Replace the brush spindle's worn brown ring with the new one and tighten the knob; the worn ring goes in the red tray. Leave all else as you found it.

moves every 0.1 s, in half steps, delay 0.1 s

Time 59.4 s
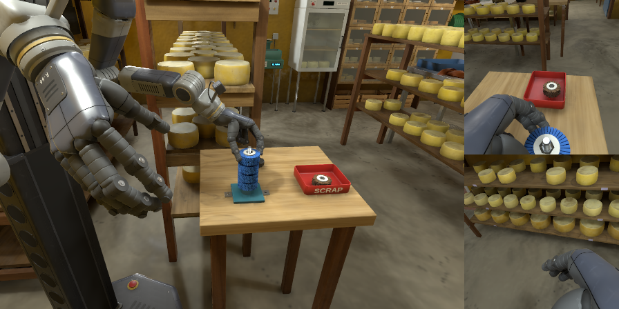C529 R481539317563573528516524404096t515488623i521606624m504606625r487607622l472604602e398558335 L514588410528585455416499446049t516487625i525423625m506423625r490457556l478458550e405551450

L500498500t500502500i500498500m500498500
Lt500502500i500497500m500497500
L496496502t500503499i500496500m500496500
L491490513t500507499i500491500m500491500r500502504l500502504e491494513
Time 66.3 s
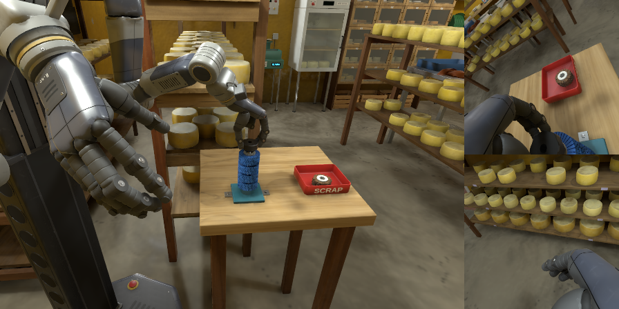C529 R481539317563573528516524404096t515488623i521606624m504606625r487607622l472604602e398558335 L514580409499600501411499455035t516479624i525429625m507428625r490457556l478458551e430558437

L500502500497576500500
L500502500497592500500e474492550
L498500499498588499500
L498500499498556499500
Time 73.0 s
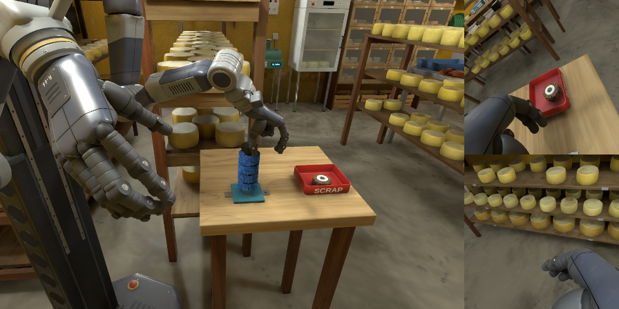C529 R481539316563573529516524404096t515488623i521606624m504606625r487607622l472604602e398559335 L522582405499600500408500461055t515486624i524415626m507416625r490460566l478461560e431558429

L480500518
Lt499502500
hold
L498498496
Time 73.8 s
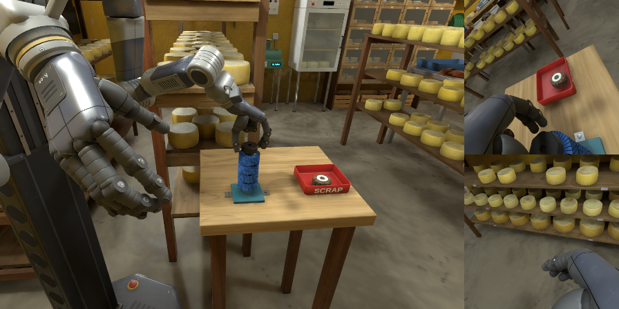C529 R481539317563573528516524404096t515488623i521606624m504606625r487607622l472604602e398558335 L514581409500600500409500460060t515491624i524416626m507416625r490460566l478461560e430558442

hold
hold
hold
L497500500500490500500t500495500i500504500m500505500
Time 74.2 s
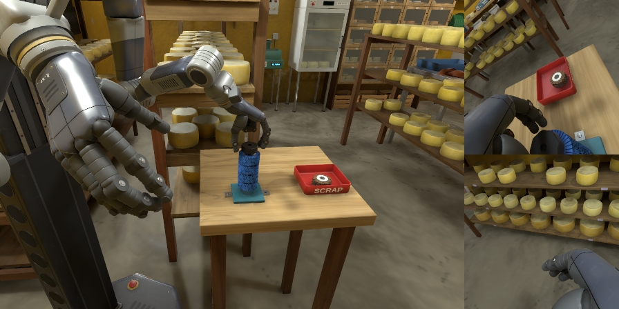C529 R481539317563573528516524404096t515488623i521606624m504606625r487607622l472604602e398559335 L514581409500600500408500460060t515491624i524415626m507416625r490460566l478461560e430558442

L499500502501482498500
L500500500501480498500t500495500i500505500m500505500
L500500500500482500500t500496500i500505500m500505500
Lt500496500i500505500m500505500
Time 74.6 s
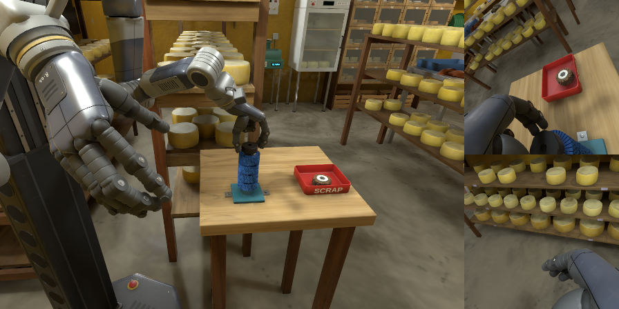C529 R481539317563573528516523404096t515488623i521606624m504606625r487607622l472604602e398559335 L514581409500600500413501450051t515486624i523419626m507420625r490460566l478461560e430558438

L497500500500496500500t500496500i500505500m500505500
Lt500496500i500505500m500505500
L497498500t500496500i500506500m500505500
Lt500499500i500501500m500500499
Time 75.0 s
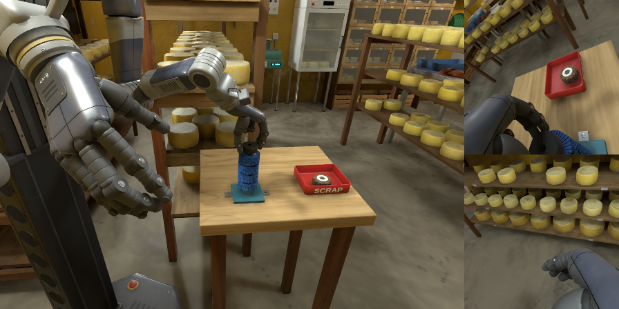C529 R481539317563573528516524404096t515488623i521606624m504606625r487607622l472604602e398559335 L514581409500600500416500446041t515482624i524425626m507426626r490460566l478461560e430558436

Lt501484497i499508498m499508497r500500499l501499499
Lt503467490i498516496m499516494r500500497l501500497
L497498500500504500500t505455482i498523493m499523491
L499498502500526500500t504457482r500500497l501500497
L499498502500550500500t504456481i497525492m499524491r500500497l501500497
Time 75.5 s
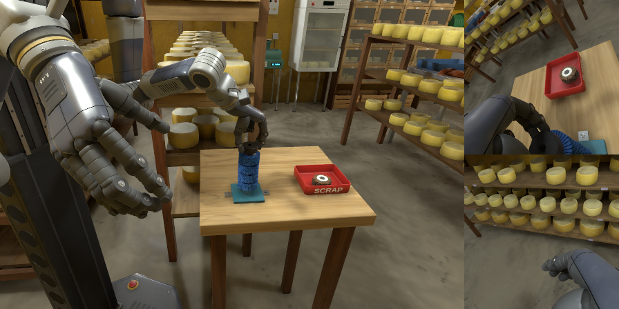C529 R481539317563573528516524404096t515488623i521606624m504606625r487607622l472604602e398559335 L514581409500600500415500447036t516479624i524427625m506427625r490460564l479461557e430558436

L499498502500562500500r500500497
L499498502500562500500t502456481r500500497l500500498e498486575
L498498499498562499500t500456481m501521492r500500497l500500498
L498498496498562499500
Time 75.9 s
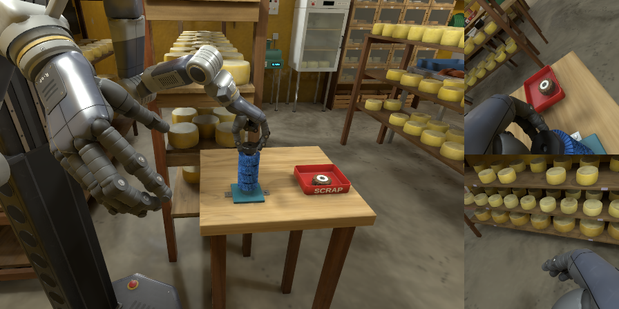C529 R481539317563573528516523404096t515488623i521606624m504606625r487607622l472604602e398558335 L514581410500600501401500485035t521479624i522427625m505430625r490460560l479461554e429556451

L498498496498550499500t496456481r500499498l500499498
L497498493500536500500
L496498492500528500500t494456480m500519492r499499498
L495498494500526500500
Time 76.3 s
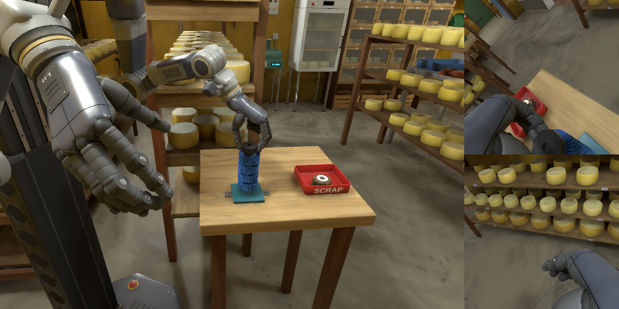C529 R481539317563573528516523404096t515488623i521606624m504606625r487607622l472604602e398558335 L514581410500600501402500521035t522479624i522427625m506431625r491459558l479460552e429554460

L495498494498524499500t493456480r500499499l500499499e508494520
L496498492497520500500e509494519
L494498491499514502500e506496509
Lt492456480i500526492r499498499l500499500
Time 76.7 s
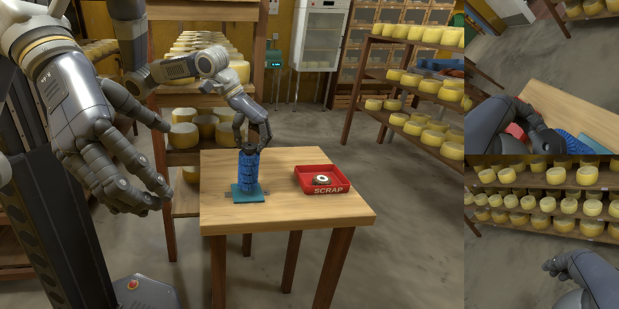C529 R481539317563573528516523404096t515488623i521606624m504606625r487607622l472604602e398559334 L515582410500600500407500536034t521479624i521427625m505431625r490459557l478459551e430553464

hold
Lt491456480
Lt496465488i499520495m501514495
L494496491t497488498i500507499m500505499
Lt501501500i500499500m500499500r500501500
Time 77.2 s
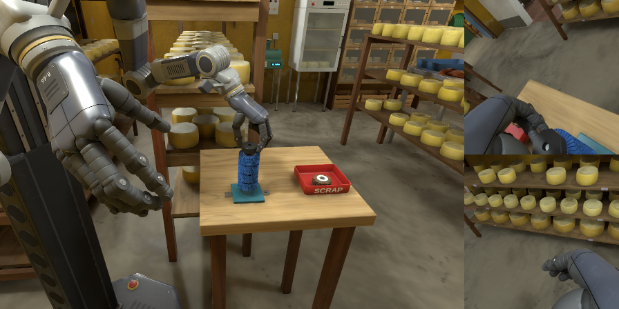C529 R481539317563573528516523404096t515488623i521606624m504606625r487607622l472604602e398559335 L515581410500600501407500537035t520479624i522427625m505431625r490457556l478458551e430552464

Lt500502500i500498500m500498500
Lt500502500i500497500m500496500
Lt501503500i500496500m500497500
L496496499t498511499i500489500m501488499r500501504l500501501
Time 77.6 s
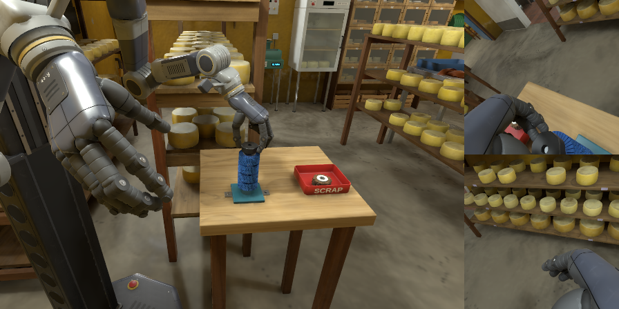C529 R481539317563573528516523404096t515488623i521606624m504606625r487607622l472604602e398559335 L514581409500600500408500539041t520483625i522425626m505428626r490458556l478458551e430552464

L496482502t496517500i501481500m501478499l501503503
L496466502498498499500t495522499i501476499m501474499r500501507l501502506
L492452504493492500500t497521499i501481499m501477500l501502505
L485448507487486501500r500501504l500500503
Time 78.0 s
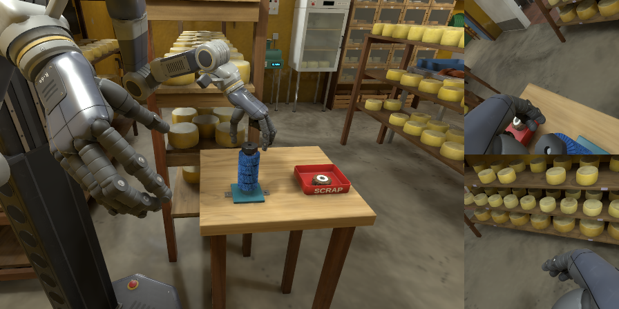C529 R481539317563573528516523404096t515488623i521606624m504606625r487607622l472604602e398559335 L514577409500600500408500539078t517499625i523405626m506406625r490459561l479461554e430553462

L472452512481482499500t499506499m500495500r500500502l500500502
L458460517477478498500i500499500m500499500r500500502
L453468520476474500500l501500502
L452474519474474501500
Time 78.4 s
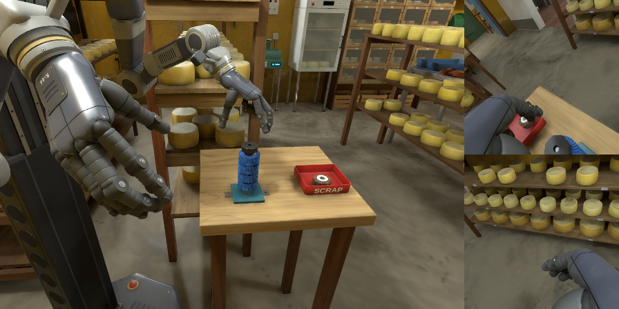C529 R481539317563573528516524404096t515488623i521606624m504606625r487607622l472604602e398559335 L509567411502599486404506526096t516512623i523396625m506394625r490460565l478461558e424551466

L453478518473476500500
L451482516473476500500
L450482518473476500500e409434530
L447482519476476500500e403426518
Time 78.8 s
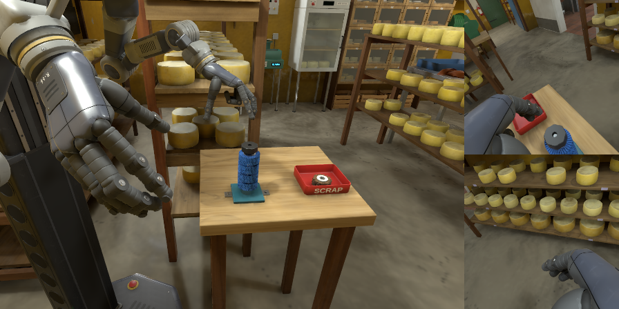C529 R481539317563573528516524404096t515488623i521606624m504606625r487607622l472604602e398559335 L499562415506594468400509505096t515512623i523394624m506394625r490459566l479461559e408541475

L445484517476476500500e396416501
L445484517476476500500e396406487
L452486515478480499500
L465490511484486501500
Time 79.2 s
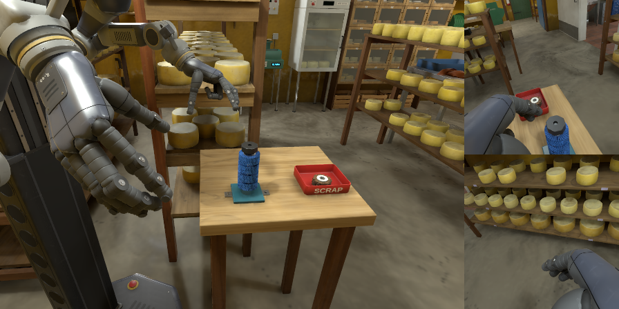C529 R481539317563573528516523404096t515488623i521606624m504606625r487607622l472604602e398559334 L488558418514587452401508485096t515512623i523394624m506394625r490459566l479461559e385522476

L480494508492492501500
hold
hold
hold
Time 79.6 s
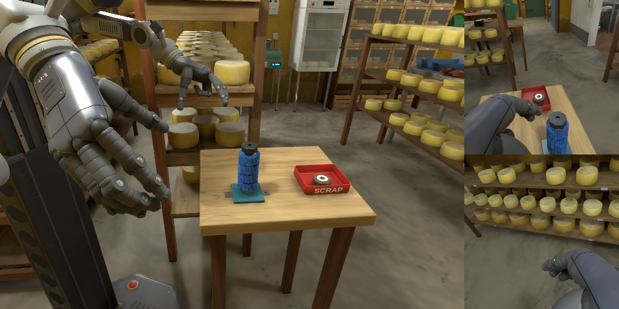C529 R480539317563573528516523404096t515488623i521606624m504606625r487607622l472604602e398559334 L483556419518583447403506477096t515512623i523394624m506394625r490459566l479461559e377512473

hold
hold
L500502500
L503504500
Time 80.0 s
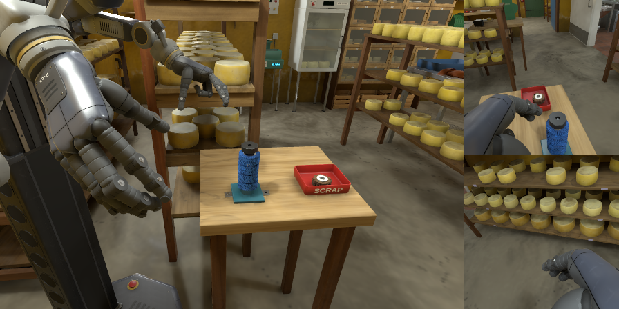C529 R481539317563573528516523404096t515488623i521606624m504606625r487607622l472604602e398559334 L483556419518583447403506477096t515512623i523394624m506394625r490459566l479461559e377512474

hold
hold
hold
hold
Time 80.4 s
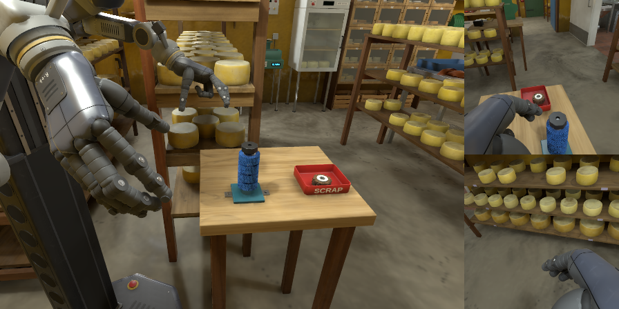C529 R481539317563573528516523404096t515488623i521606624m504606625r487607622l472604602e398559334 L484557419518583447403506477096t515512623i523394624m506394625r490459566l479461559e377513474

hold
hold
hold
hold
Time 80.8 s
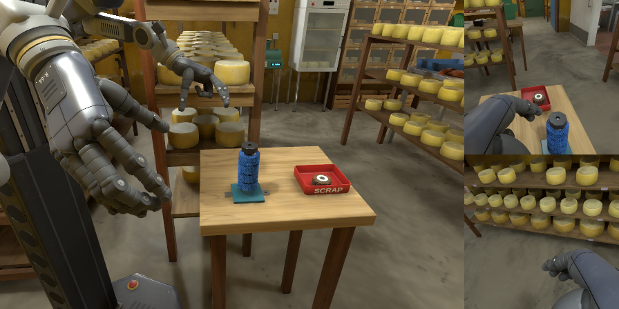C529 R481539317563573528516523404096t515488623i521606624m504606625r487607622l472604602e398559334 L483557419518583447403506477096t515512623i523394624m506394625r490459566l479461559e377513474

hold
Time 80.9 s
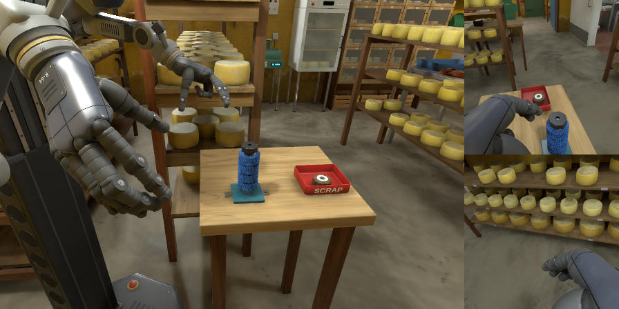C529 R481539317563573528516523404096t515488623i521606624m504606625r487607622l472604602e398559334 L483557419518583447403506477096t515512623i523394624m506394625r490459566l479461559e377513474

hold
hold
hold
hold
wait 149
done
